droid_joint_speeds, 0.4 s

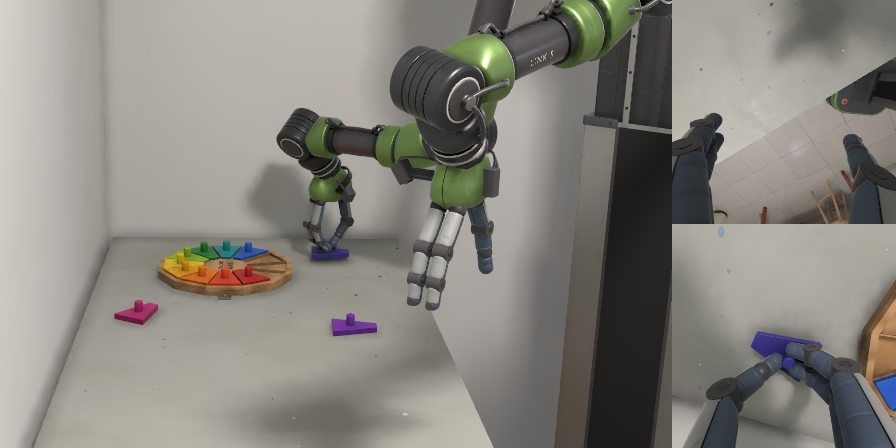R joints 92 4 84 -38 -102 -73, 3 -601 34, 0 0 -100, 92 -38 0, 3, tips 0 -9 145, 12 11 146, -12 11 146. L joints -16 74 3 11 -116 17, 682 28 276, 0 0 -100, -100 0 0, 126, tips 0 75 145, 12 -74 147, -12 -74 147. Torso joints 756. Base. Camera 1763 577 680, -80 -53 -28, -56 83 3

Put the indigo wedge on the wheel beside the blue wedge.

[0.00, -0.01, 0.30, 0.17, -0.40, 0.43, 1.00, 0.000, 0.000, 0.000, 0.000, 0.000, 0.000, 0.000, 0.000, 0.000, 0.00, 0.00, 0.01, 0.00, 0.00, 0.00, 0.00, 0.000, 0.000, 0.000, 0.000, 0.000, 0.000, 0.000, 0.000, 0.000, 0.000, 0.000, 0.000, 0.000]
